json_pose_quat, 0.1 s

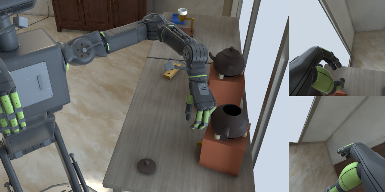R 353 -78 504, 0 0 -100, 100 0 0, 96, tips 15 -12 123, 21 106 124, 4 106 125, -13 107 122, -28 104 102. L 430 427 273, -6 -18 -98, -98 17 3, 27, tips 16 -27 123, 23 -68 125, 6 -70 124, -10 -40 65, -21 -39 59. Base. Camera 988 -133 984, -66 44 -62, 56 83 0
{"right": {"position": [0.353, -0.078, 0.504], "rotation": [0.000, -0.707, -0.707, 0.002], "gripper": 0.096, "thumb": [0.015, -0.012, 0.123], "index": [0.021, 0.106, 0.124], "middle": [0.004, 0.106, 0.125], "ring": [-0.013, 0.107, 0.122], "little": [-0.028, 0.104, 0.102]}, "left": {"position": [0.430, 0.427, 0.273], "rotation": [0.082, 0.642, -0.760, 0.048], "gripper": 0.027, "thumb": [0.016, -0.027, 0.123], "index": [0.023, -0.068, 0.125], "middle": [0.006, -0.070, 0.124], "ring": [-0.010, -0.040, 0.065], "little": [-0.021, -0.039, 0.059]}, "base": [0.000, 0.000, 0.000]}

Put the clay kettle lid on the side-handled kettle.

{"right": {"rotation": [0.001, -0.707, -0.707, 0.001]}, "left": {"position": [0.403, 0.401, 0.243], "rotation": [0.074, 0.578, -0.812, 0.038], "gripper": 0.026, "thumb": [0.015, -0.024, 0.124], "index": [0.024, -0.070, 0.125], "middle": [0.006, -0.071, 0.125], "ring": [-0.010, -0.040, 0.066], "little": [-0.021, -0.039, 0.060]}, "base": [0.000, 0.000, -0.001]}
